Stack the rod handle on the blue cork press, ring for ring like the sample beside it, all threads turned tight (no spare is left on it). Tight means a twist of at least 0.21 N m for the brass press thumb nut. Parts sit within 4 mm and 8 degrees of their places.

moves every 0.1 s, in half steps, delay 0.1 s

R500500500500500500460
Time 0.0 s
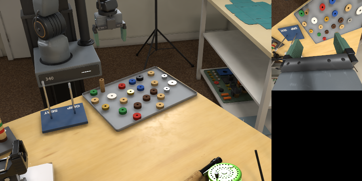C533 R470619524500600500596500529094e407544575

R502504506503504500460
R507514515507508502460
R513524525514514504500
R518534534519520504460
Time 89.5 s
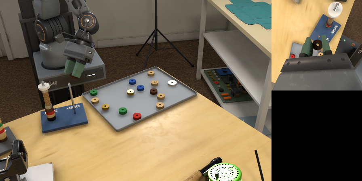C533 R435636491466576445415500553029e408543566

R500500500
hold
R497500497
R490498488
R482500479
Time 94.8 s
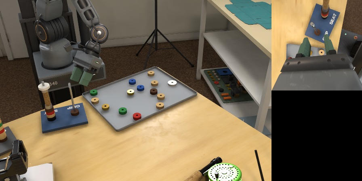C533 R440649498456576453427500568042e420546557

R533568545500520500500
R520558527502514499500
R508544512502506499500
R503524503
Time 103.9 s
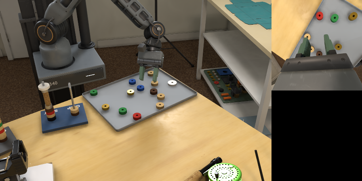C533 R508656507483576438403499525042e451562557

R553554513499494498500
R525548505
R507530499
hold
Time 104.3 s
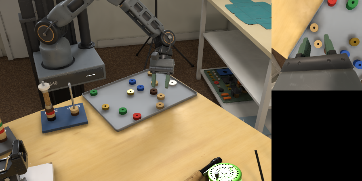C533 R517666510486576437402500522042e461573558

hold
hold
R500522500
R502544499
R502550499
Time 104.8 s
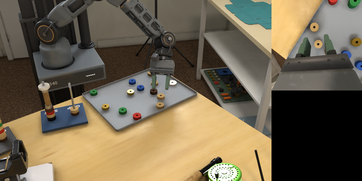C533 R517668510486576437402500522042e462574557

R502538499
R500520500
R500508500
hold
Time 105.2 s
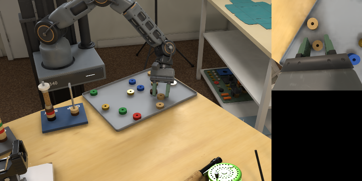C533 R518677510486576437402500522042e465579557

R500500500500498500494
hold
hold
hold
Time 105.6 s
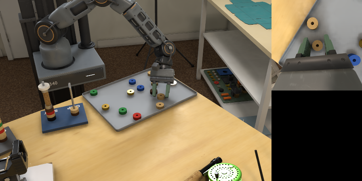C533 R518677510486576437402500521042e465579557

hold
R500498500500500500494
hold
R500500500500500500494
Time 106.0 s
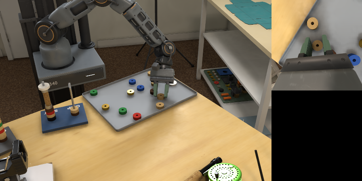C533 R518677510487576437402500521032e465579557

hold
R500500500500500500494
hold
hold
R493478498502502499500
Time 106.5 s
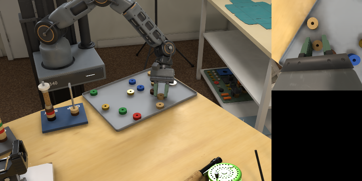C533 R518677510486576437402500521031e465579557

R483454496
R457438486500506500500
R431434480498508501500
R414434476500510500500
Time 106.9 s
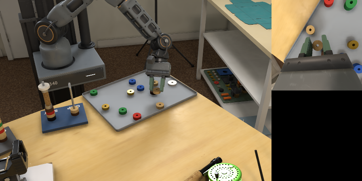C533 R511667508485576437403500524031e460572557

R408436475500510500500
R407440474501512502500
R407440474500512503500
R409438472498512501500
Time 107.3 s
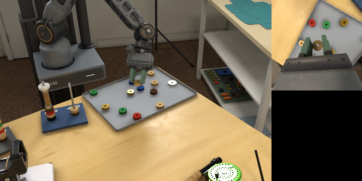C533 R492653503481577439405500531031e445558556

R407438474500512500500
R406442472501512502500
R404446473500512503500
R400454472498512501500
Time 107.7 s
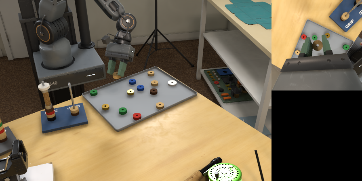C533 R472640497475577441408500538031e428549558

R396464470500512500500
R393478470500512500500
R393490470498512501500
R396498470500512503500
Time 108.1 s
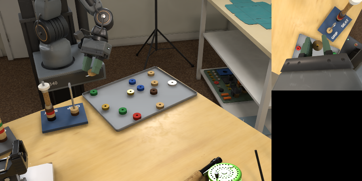C533 R449634491471577443411501546031e413544563

R403504472501512502500
R431516480500510500500
R461524488
R485518494
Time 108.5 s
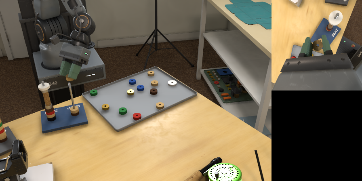C533 R432636486466577445415500553031e407543565

hold
hold
hold
hold
R502504499
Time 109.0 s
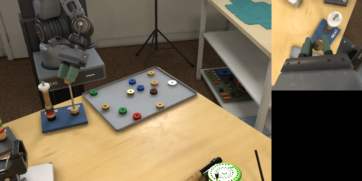C533 R431637486466577445415500553031e408543564

R500508497
R499510498
R498510501
R500510500
